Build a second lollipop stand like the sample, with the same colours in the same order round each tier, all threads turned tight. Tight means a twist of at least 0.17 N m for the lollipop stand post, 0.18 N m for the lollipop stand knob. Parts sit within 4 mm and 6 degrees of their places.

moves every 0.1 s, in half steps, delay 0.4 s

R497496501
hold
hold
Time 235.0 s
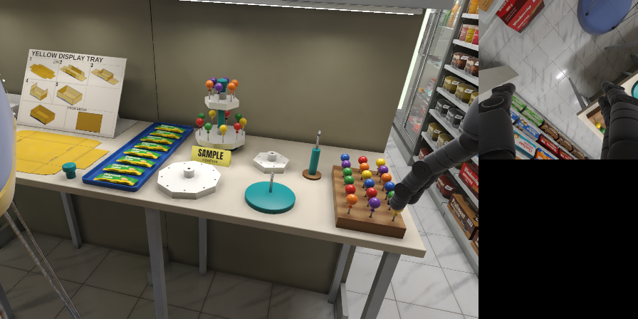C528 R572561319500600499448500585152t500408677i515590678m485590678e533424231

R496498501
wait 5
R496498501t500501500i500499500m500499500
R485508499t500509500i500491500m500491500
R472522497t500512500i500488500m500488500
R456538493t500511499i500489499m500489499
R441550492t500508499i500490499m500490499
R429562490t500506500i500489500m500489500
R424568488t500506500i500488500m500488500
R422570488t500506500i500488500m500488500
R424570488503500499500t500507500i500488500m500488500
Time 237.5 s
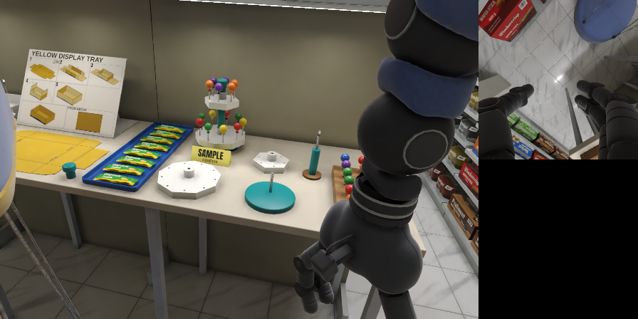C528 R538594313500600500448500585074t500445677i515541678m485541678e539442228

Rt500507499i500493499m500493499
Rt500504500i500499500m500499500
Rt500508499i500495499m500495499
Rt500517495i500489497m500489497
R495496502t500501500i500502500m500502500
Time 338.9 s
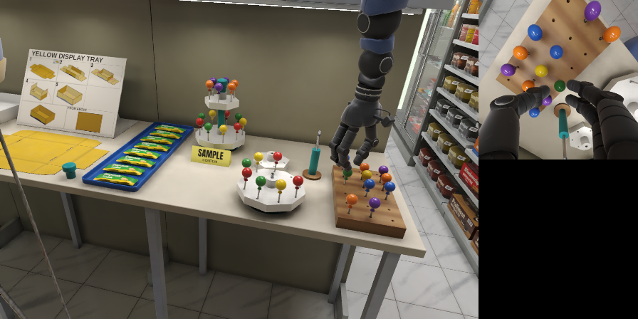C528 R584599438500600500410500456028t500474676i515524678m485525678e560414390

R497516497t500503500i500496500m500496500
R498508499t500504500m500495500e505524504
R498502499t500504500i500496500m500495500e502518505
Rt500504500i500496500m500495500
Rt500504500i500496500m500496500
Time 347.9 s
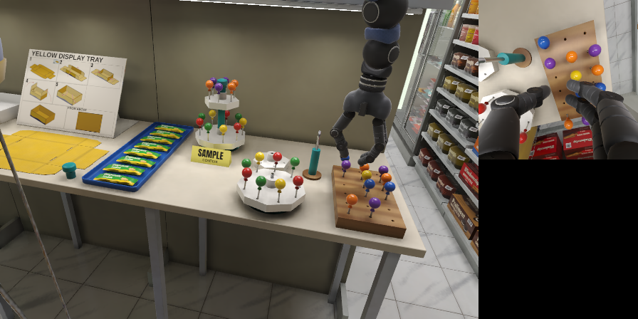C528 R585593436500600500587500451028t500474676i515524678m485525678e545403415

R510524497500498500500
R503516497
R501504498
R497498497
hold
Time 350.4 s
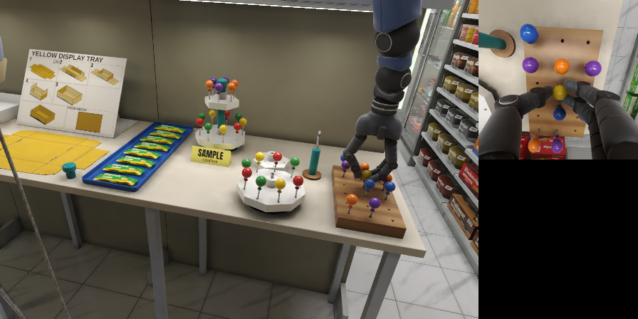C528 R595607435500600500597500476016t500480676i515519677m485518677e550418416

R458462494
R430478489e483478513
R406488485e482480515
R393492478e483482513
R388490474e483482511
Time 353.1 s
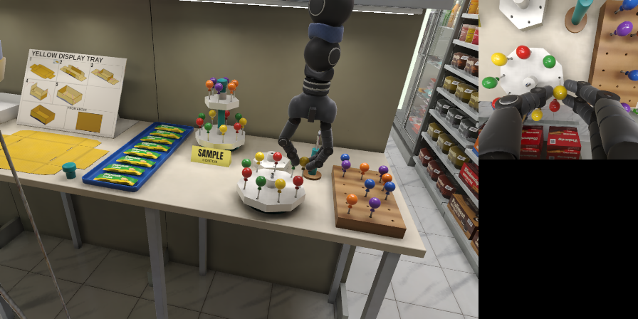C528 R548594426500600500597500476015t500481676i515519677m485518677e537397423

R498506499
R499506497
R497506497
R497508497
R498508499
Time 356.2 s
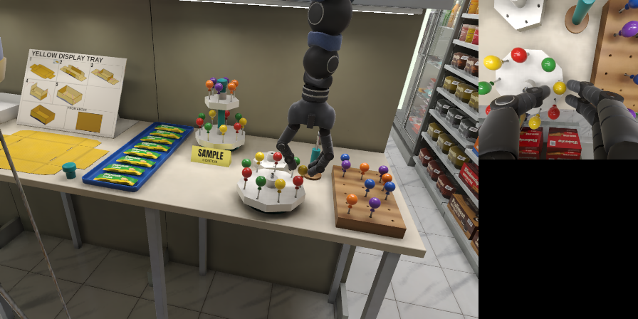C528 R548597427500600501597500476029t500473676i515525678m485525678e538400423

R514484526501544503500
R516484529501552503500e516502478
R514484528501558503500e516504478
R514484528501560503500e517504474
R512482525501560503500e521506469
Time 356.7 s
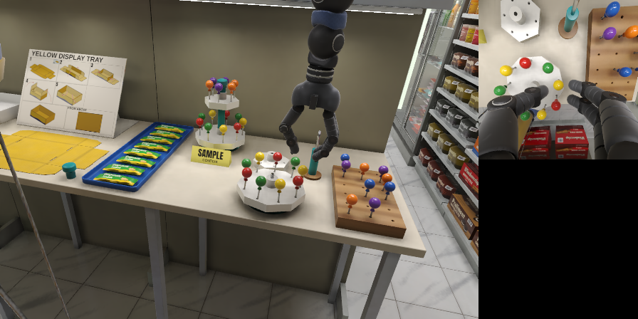C528 R550588430499600500593501463035t500471676i515528678m485528678e535392421

R511480523501560503500e521504469
R511480523501560503500e521506471
R511482523501560504500e521510471
R512484521501560504500e522512472
R514484522501560504500
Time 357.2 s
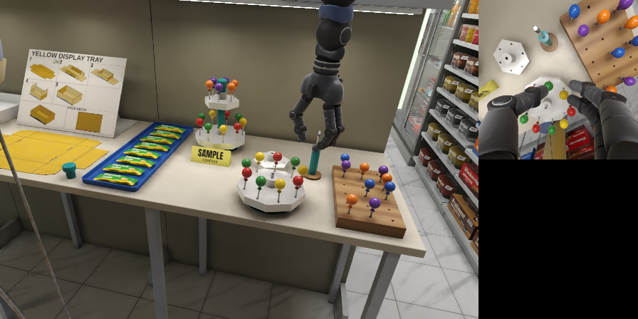C528 R554584438498600502562503421035t500471676i515528678m485528678e538390414

R515484524499560504500
R513486524499560504500
R512486525501560504500
R514484528500560506500
R512484527498560506500e520522479
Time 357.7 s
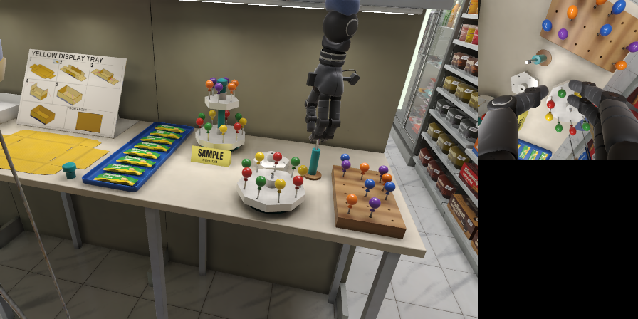C528 R558580445496600505510505401035t500471676i515528678m485528678e542389406

R513484530498558506500e519524483
R513486530498554506500e520526486
R511488529499548504500
R510494527499534502500
R509502524499520502500
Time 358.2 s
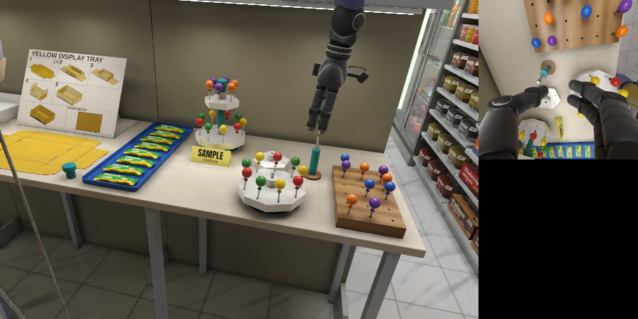C528 R562577452494600506455503411035t500471676i515528678m485528678e547392398

R508510520500510500500
R504518512
R502518505
R500510500
R498502499
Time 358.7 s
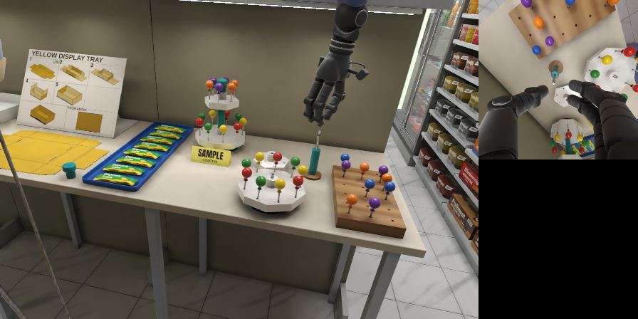C528 R565576460493600507426500433035t500471676i515528678m485528678e551396395

hold
hold
hold
R501512498
R501530498
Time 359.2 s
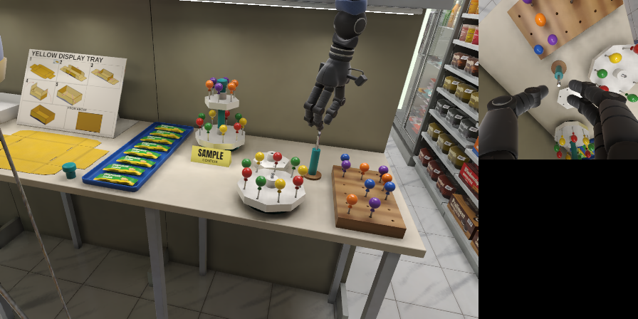C528 R566580462494600507425500434035t500471676i515528678m485528678e552401396

R501544498
R501548498502500501500
R499550497
R499550497e517560506
R498550495
R497548497
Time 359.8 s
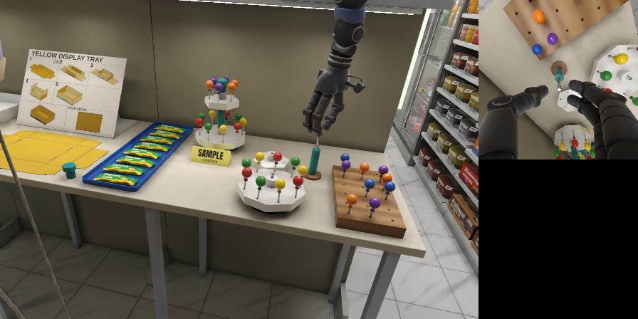C528 R567586463494600507425500434035t500471676i515528678m485528678e555406397

R499542497
R498534499t500503500i500497500m500497500
R499518497t500511500i500489500m500489500
R497504497m500489500
Rt500505499i500496499m500496499
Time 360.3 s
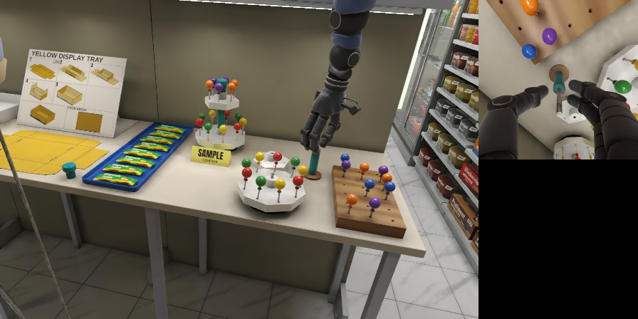C528 R567601463493599508425500434035t500471676i515528678m485528678e559420397

Rt500501500i500498500m500498500
Rt500506498i500495499m500495499
Rt500517494i500486496m500486496
R501494498t500526488i500479492m500479492
R499480497i500480491m500480491
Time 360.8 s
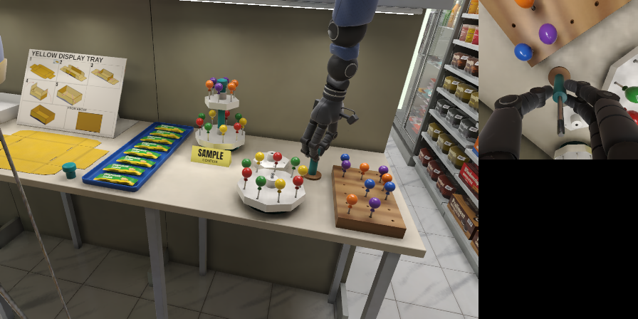C528 R566606463493599508425500434017t500480676i515519678m485519678e560425397

R497460497i500481492m500481492
R493442496t500521490i500483493m500483493
R486432491t500520491i500484494m500484494
R469430481t500519492i500485494
R448432467m500485494
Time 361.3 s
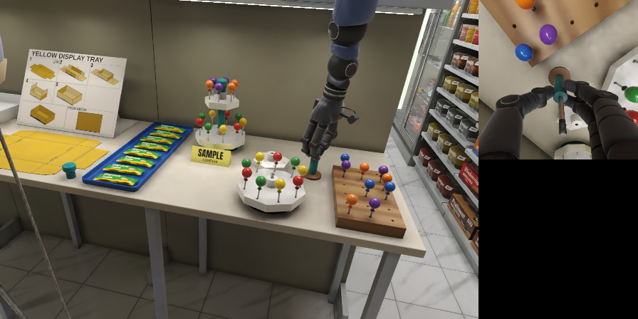C528 R567605462493599508425500434012t500482675i515517677m485517677e560424397

R433434460t500518492e476434496
R426436456t500517493i500486495m500486495e474434495
R425440449
R425446440
R426466432t500516493
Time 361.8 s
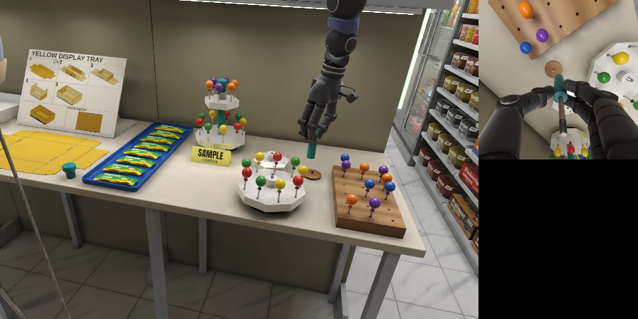C528 R559587458494599508425501434012t500482676i515517677m485517677e553402395

R424490425
R429512431e503506499
R439524445t500516494i500487495m500487495
R459526465
R479522482t500515494
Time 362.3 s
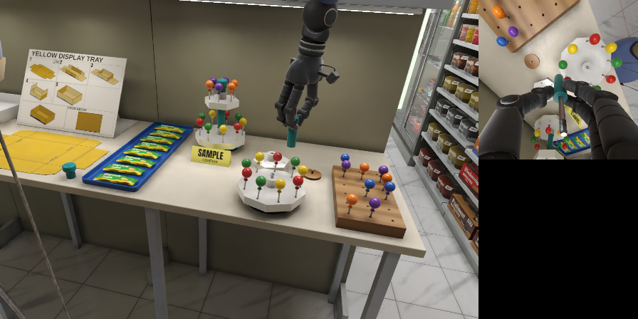C528 R541575445494599509425501434012t500482676i515517678m485517678e548388391

R489512490i500488495m500488495
R494506494
hold
R497498497t500514495m500489496
hold
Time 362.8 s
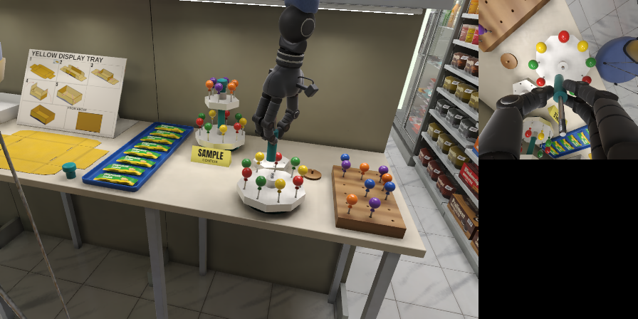C528 R528581433494599508425500434012t500482676i515517678m485517678e549391391

R497498497t500514494
Ri500489496
hold
Rt500513495
R499496497
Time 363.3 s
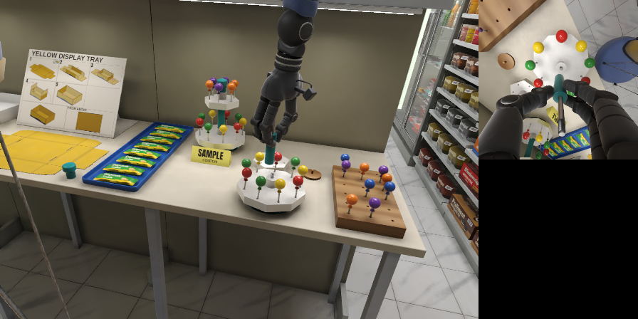C528 R527582433493599508425500434013t500482676i515517678m485517678e550392391

hold
R502500494
R503502491498500499500i500490496m500490496
R503504491t500512495
R503504491
R503504491
R503502491499500502500
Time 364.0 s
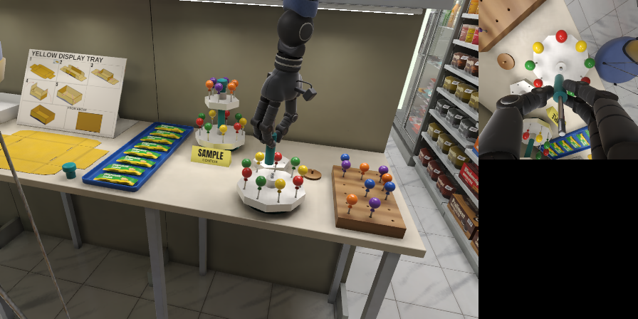C528 R528582432493599508425500434013t500482676i515517678m485517678e550393391

R503502491
R504502489
R503504491
R503504491
R502506494
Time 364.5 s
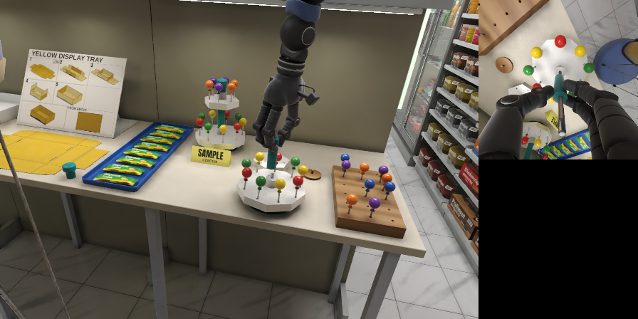C528 R529584430493600507425499434013t500482676i515517678m485517678e551394391

R501508496
R499508497
R497508497
R496508499
R499508497
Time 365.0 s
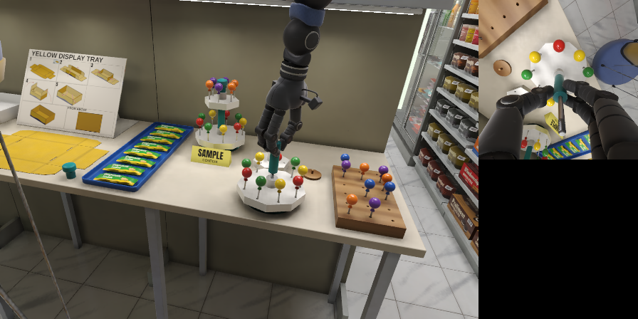C528 R530586428492599507425499434013t500482676i515517678m485517678e552395391

R499508497
R499508497
R499494497
Rt500514494i500488495m500489496
hold
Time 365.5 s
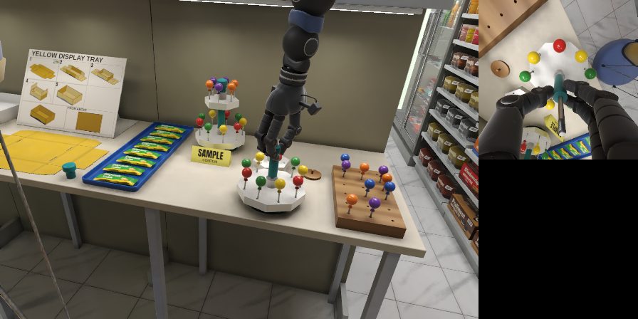C528 R530589428492600507425499434013t500482676i515517678m485517678e553399391

hold
Ri500488496
hold
R499496496t500510496i500492497m500492497
Rt500503499i500497499m500498499
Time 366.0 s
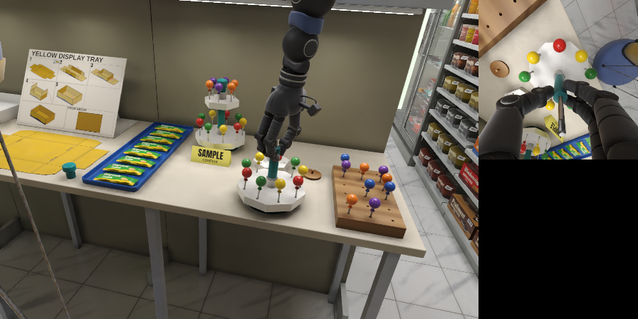C528 R530590428492600506425499434013t500482676i515517677m485517677e553399391

Rt500499500i500501500m500501500
Rt500498500i500502500m500502500
Rt500497500i500503500m500503500
Rt500496500i500504500m500504500
Rt500492500i500509500m500509500
Rt500493500m500509500
Rt500495500m500505500
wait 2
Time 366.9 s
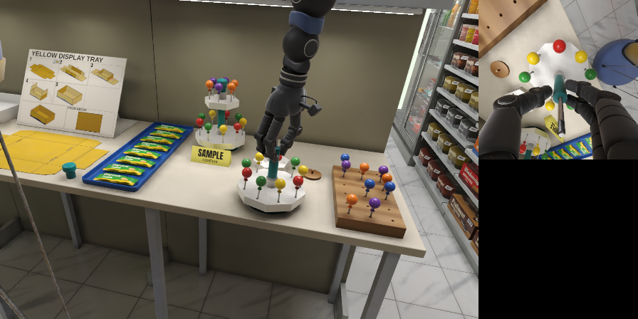C528 R530590428493600507425499434022t500477676i515521678m485522678e553399391

hold
R498496499500498500500
R497496497500490500500
R497496497501478498500
R496496499502460494500
R496496499504442495500
R496498499504426493500
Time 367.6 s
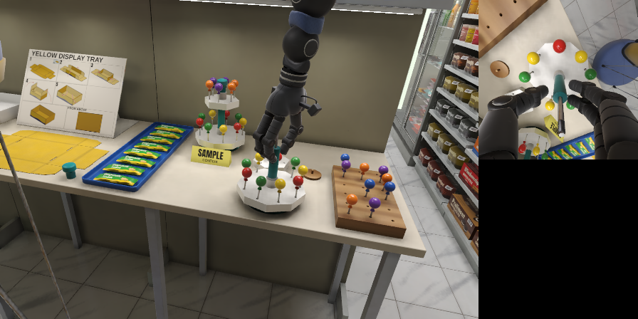C528 R530589428492600506425499434035t500471676i515528678m485529678e553399391

R496498499504416493500e490500530
R494498498503406492500
R494496498503400492500
R496496499503400492500
R496496499503400492500e481498536
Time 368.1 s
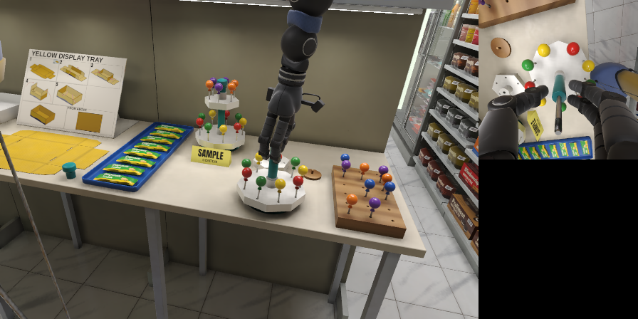C528 R530589428494600505459502409035t500471676i515528678m485529678e552398394

R495498496503398492500
R495496496502398494500
R499496496500402494500e481498538
R498498495499408496500t500501500i500499500m500499500
R497498497499418497500t500504500i500496500m500496500
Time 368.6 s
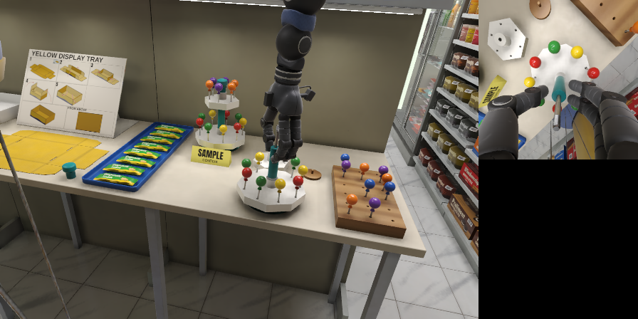C528 R529589428496600503547504412035t500471676i515528678m485529678e547396404

R497496497499430497500e486502529
R499496497499448497500t500504499i500497499m500497499
R497496497501466498500t500500501i500500501m500499500
R499498497500482500500t500505499i500497499m500496499
Rt500512496i500491498m500491498
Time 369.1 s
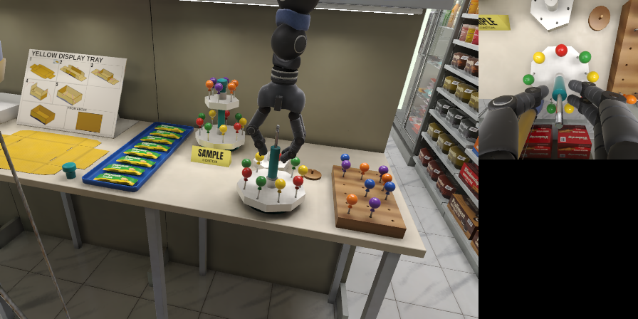C528 R529589428499600500599501485031t500473676i515526678m485527678e540394414

Rt500499500i500499500m500500501
R499496497i500503501
Rt500495502i500502501m500502501
Ri500497501m500496500
hold
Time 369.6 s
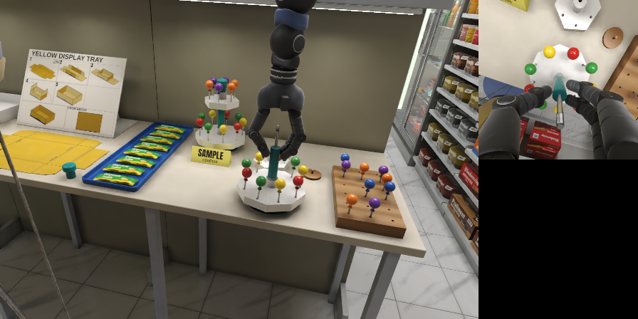C528 R529589428500600499600500508020t500479675i515521677m485521677e539394416

Ri500495500m500495500
Rt500504499i500498499m500499500
Rt500509497i500495498m500496498
Rt500513496i500492497m500493497
Ri500492497
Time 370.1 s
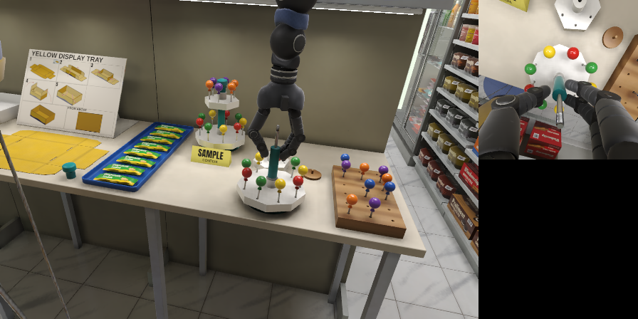C528 R529589428500600499600500507023t500474677i515520678m485520678e539394416

Rt500506498i500494498m500496499
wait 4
R499498497500520500500
R498498499502548501500e513512486
R498498499502574501500
R498498499500590500500t500507498i500493498m500495499
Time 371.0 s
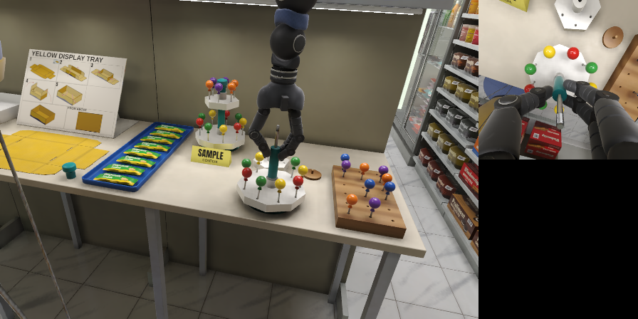C528 R529589428500600499600500507014t500480675i515518677m485516677e539394416

R498498499500596500500t500509497i500492497m500494498e525518471
R499498502500598500500t500510497i500491497m500493498
R499498502500598500500
R500498500500598500500e522518474
R500498500500598500500
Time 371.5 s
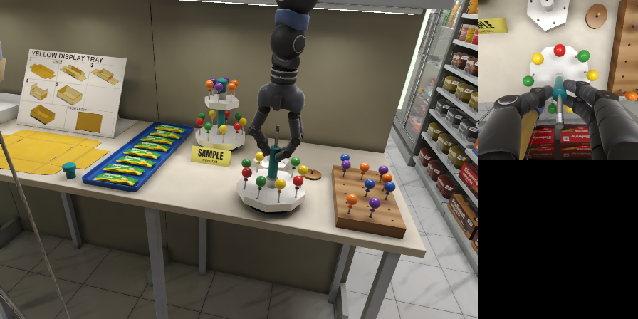C528 R529589428500600500591500459014t500480675i515518677m485516677e543395411

R500498500500598500500
R502498501500598500500e520518473
R503498499500598500500
R503498499500598500500
R503498499500598500500e519518477
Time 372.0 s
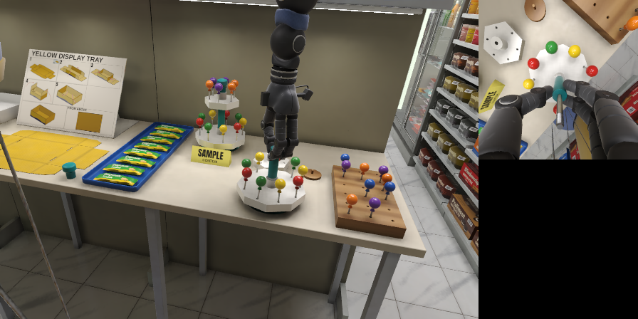C528 R529589429500600500525500403013t500481676i515517677m485516677e548397404

R503498497500598500500
R501500496500598500500
R501498496500600500500e513518479
R501498496499598502500
R501498496499598502500
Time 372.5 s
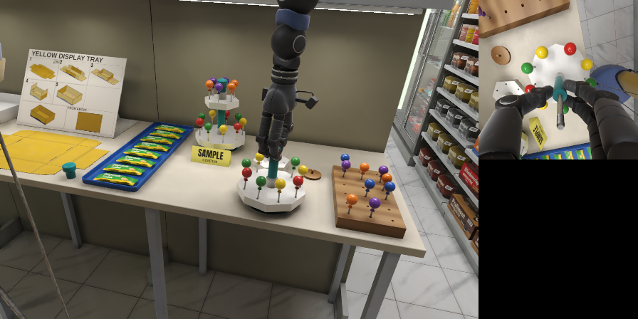C528 R530589429500600500439500421013t500481676i515518678m485516677e552400397

R501498496500598500500e512516483
R499498496500598500500
R499498496500598500500
R499498496500598500500
R499498496500600500500
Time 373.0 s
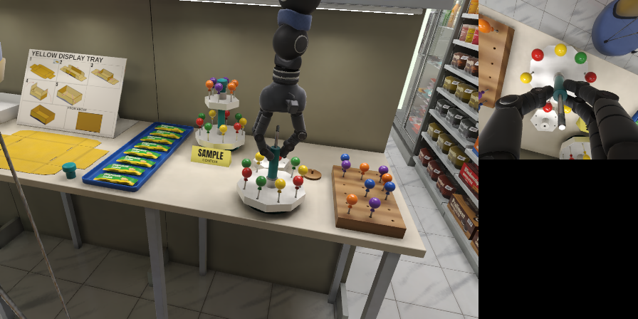C528 R530590428499600500400499499013t500481676i515518678m485516677e555403390

R498498495500600500500e508516488
R498498495500598500500
R497498497499598502500
R497498497499598502500
R497498497500594500500
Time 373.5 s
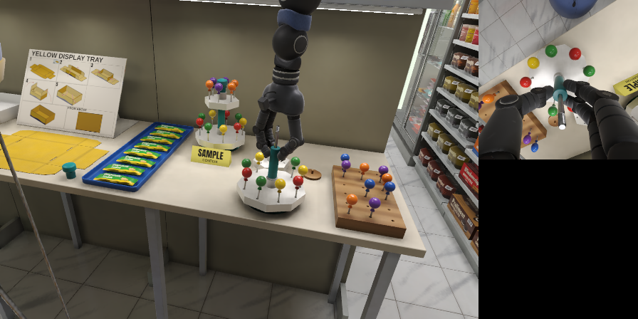C528 R530590428500600500438500579013t500481676i515518678m485516677e558406385

R497498497500584500500
R499498497500564500500e505510498
R499498497500532500500
hold
R499498497500500500500
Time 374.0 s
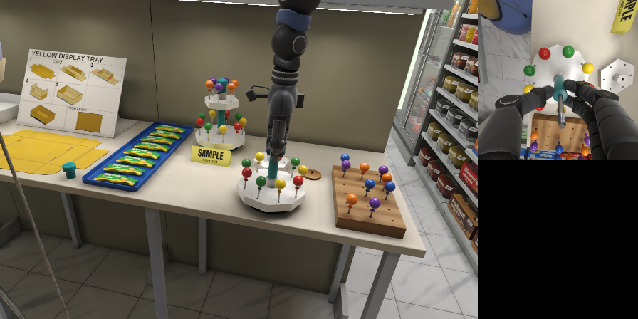C528 R529590427500600500523500597013t500481676i515518678m485516677e560409381

hold
Rt500506498i500494498m500495498
Rt500501500i500499500m500499500
R498496499500490500500t500499500i500501500m500501500
R498496499500462500500t500498500i500503500m500503500
R498498499500434500500t500497500i500504500m500504500
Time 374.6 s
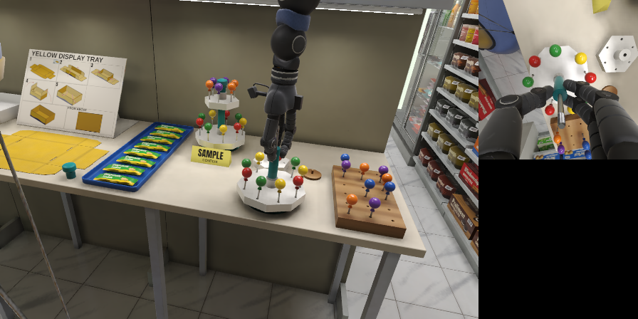C528 R529590427500600500550500587013t500481676i515518678m485516677e560409381

R499498497501414498500t500497500
R499496497501404498500
R499496497500402500500i500501500m500503500e492492518
R500496500500400500500t500499500i500501500m500503500
R501498498500400500500i500501500
R501498498502400501500t500499500i500501500
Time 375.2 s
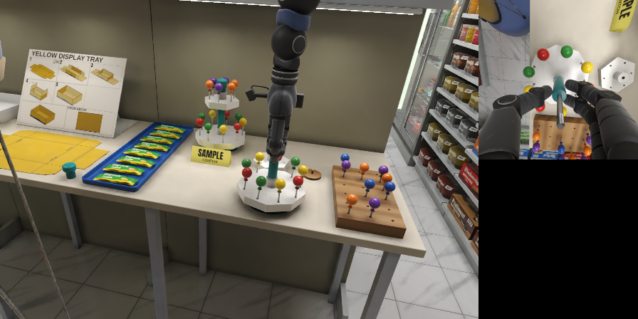C528 R529590427500600500500500600022t500477676i515522678m485520678e559408383

R500498500503402499500m500501500
R500496500501402498500e490494524
R498496499501400498500
R497496501500400500500
R497496501500400500500
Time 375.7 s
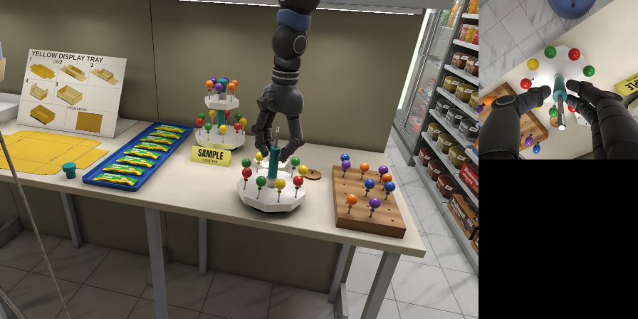C528 R530590428500600500426500568025t500475676i515523678m485523678e558405386

R498498499500400500500e492494523
R498498499503400499500
R498496499503400499500
R496496499500402500500e490496522
R497496497500402500500
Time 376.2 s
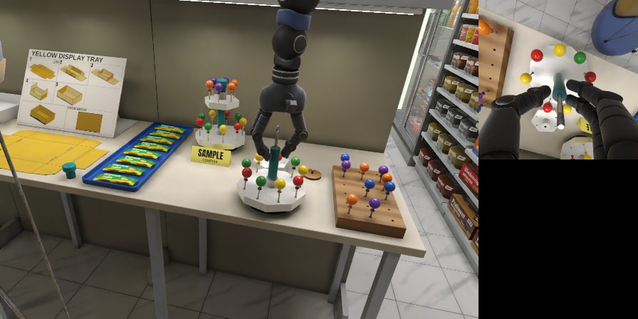C528 R530590428500600499402500482026t500475676i515524678m485524678e555403392

R496498499501400498500e486496529
R496498499503400499500
R496498499500400500500
R497496497500402500500e486496527
R497496497500400500500
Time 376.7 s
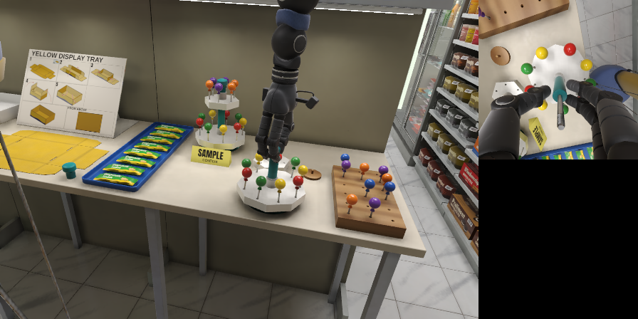C528 R530590429500600500454500411026t500475676i515524678m485524678e551400398

R498496495502400501500e483496530
R497498497502402501500
R497496497501402498500
R498496495501400498500e483498530
R498496495500402500500
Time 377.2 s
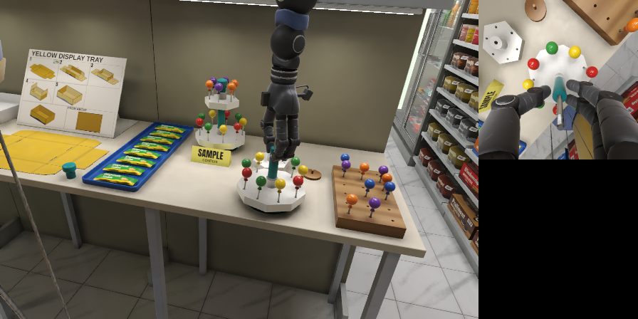C528 R529590429500600499543499410026t500475676i515524678m485524678e547397405

R498498495500412500500
R498498495502426501500e488502523
R499496496502454501500
R499496497500482500500
hold
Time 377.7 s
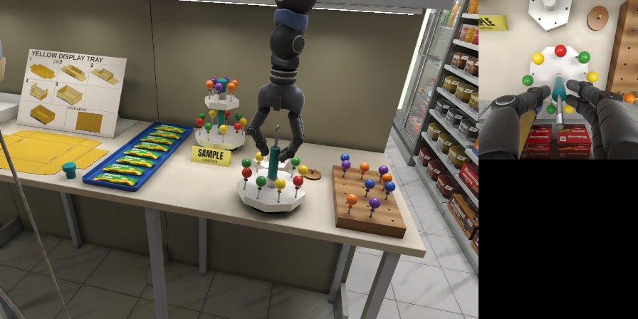C528 R529590428500600500598500480026t500475676i515524678m485524678e541394414

hold
Rt500502500i500496500m500497500
Rt500504500i500495500m500496500
Ri500495500m500496500
Rt500504501i500496500m500496501
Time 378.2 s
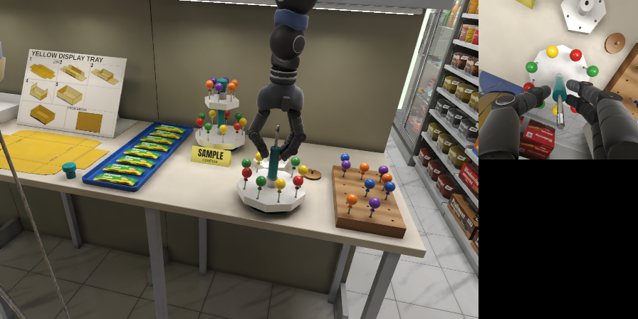C528 R529590428500600500599500516026t500475676i515524678m485524678e539394417

Rt500499500i500499500m500501500
R499498497t500503499i500496499m500498499
Rt500506497i500495498m500496498
Rt500505498i500496498m500497499
Rt500505498i500495498m500497499
Rt500506498i500495498m500496499
Rt500508498i500494498m500495499
hold
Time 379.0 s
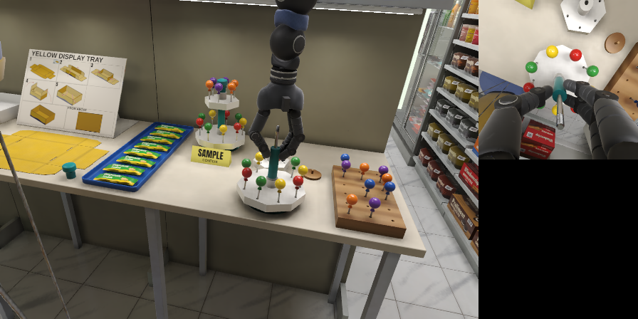C528 R529590428500600500599500516014t500480676i515517678m485517677e539394417

R499496497500504500500
R499498497500528500500
R498500499500556500500
R500498500500580500500i500493498m500495498
R500498500500594500500t500509496i500492497m500494497e526516469
R500500500500600500500t500511495i500491497m500493497
R500498500500600500500e522516474
R500498500500600500500t500511496
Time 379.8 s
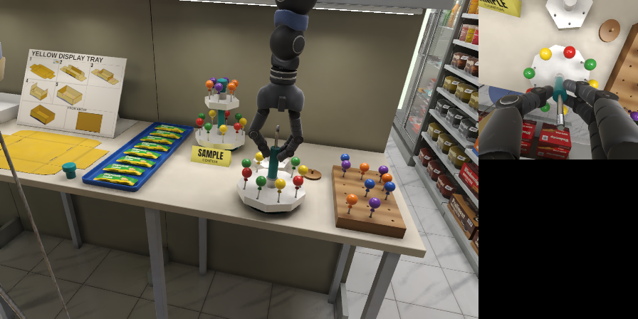C528 R529590428500600500599500488014t500481676i515517678m485517677e541394415

R500498500500600500500
R500498500500602500500e520518473
R501498498500602500500
R501498498500600500500
R501498498500600500500
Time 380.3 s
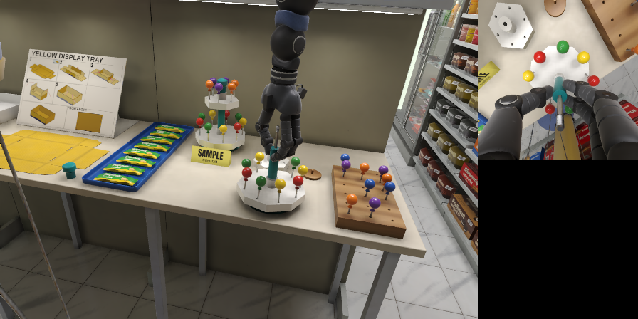C528 R529590429500600500551500414013t500481676i515517677m485517677e546397407

R501498498500600500500e518518479
R501498498500602500500
R499498497500600500500
R499498496499600502500e514518477
R499498496499600502500
